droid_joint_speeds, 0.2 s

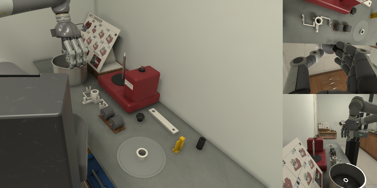R joints -53 76 -98 101 13 121 54, 516 -47 266, -29 -19 -94, -79 -51 35, 37, tips 0 -32 175, 30 28 178, 0 28 178, -30 28 178. Torso joints 833. Base. Camera -336 -137 691, 79 -23 -57, -20 -97 12

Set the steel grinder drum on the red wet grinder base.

[0.03, 0.06, 0.20, -0.74, 0.11, -0.13, -0.15, 0.74, 0.000, -0.053, 0.015, 0.000, 0.034, 0.005, 0.000, 0.034, 0.005, 0.000, 0.034, 0.005, -0.011, 0.000, 0.000, 0.00]
